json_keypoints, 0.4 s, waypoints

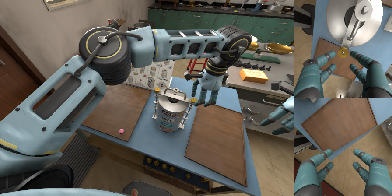R 439 -352 232, 0 0 -100, 74 -67 0, 48, tips 19 -32 131, 19 32 131, -19 33 131, -19 -32 131. L 480 -103 237, 0 0 -100, 98 22 0, 34, tips 19 25 131, 19 -25 131, -19 -25 131, -19 25 131. Base. Head 16 48. Camera 130 19 582, 64 18 -75, 27 -96 0
{"right": {"points": [439.2, -351.8, 351.8, 413.9, -328.6, 231.8, 464.4, -374.7, 231.7], "thumb": [18.6, -32.4, 130.5], "index": [18.6, 32.2, 130.8], "middle": [-18.6, 32.6, 131.0], "ring": [-18.6, -32.4, 130.9]}, "left": {"points": [479.9, -103.3, 356.7, 506.0, -97.4, 236.7, 453.5, -109.1, 236.7], "thumb": [19.0, 24.8, 131.4], "index": [18.6, -25.2, 131.3], "middle": [-18.6, -25.1, 131.2], "ring": [-18.6, 24.7, 131.4]}, "base": [0.0, 0.0, 0.000], "head": [0.276, 0.839]}

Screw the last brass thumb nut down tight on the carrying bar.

{"right": {"points": [439.2, -351.7, 351.9, 413.7, -328.2, 231.9, 464.6, -374.6, 231.8], "thumb": [18.5, -32.6, 130.6], "index": [18.6, 32.4, 130.8], "middle": [-18.6, 33.2, 131.0], "ring": [-18.6, -32.7, 130.8]}, "left": {"points": [478.8, -102.4, 353.0, 505.3, -97.1, 233.1, 452.4, -107.5, 233.0], "thumb": [19.0, 24.4, 131.4], "index": [18.6, -25.3, 131.2], "middle": [-18.6, -25.2, 131.2], "ring": [-18.6, 24.3, 131.4]}}
